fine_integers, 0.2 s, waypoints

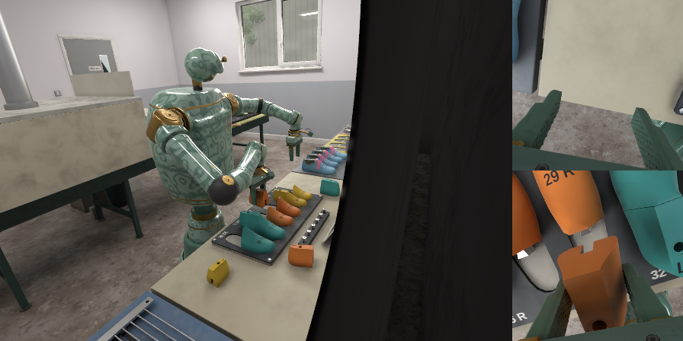R 309 -49 99, 1 -1 -100, -32 -95 1, 50. L 367 401 139, 0 0 -100, -21 -98 0, 73. Base. Camera 663 -981 625, -33 87 -37, 94 34 -6
30896,-4926,9927,30894,-5108,120,4991,36678,40123,13904,31207,-3265,-67,7269,0,0,0

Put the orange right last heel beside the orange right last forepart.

31755,-4587,7054,31104,-4631,133,4001,36696,40024,13978,31213,-3267,-62,7269,-1,-6,2
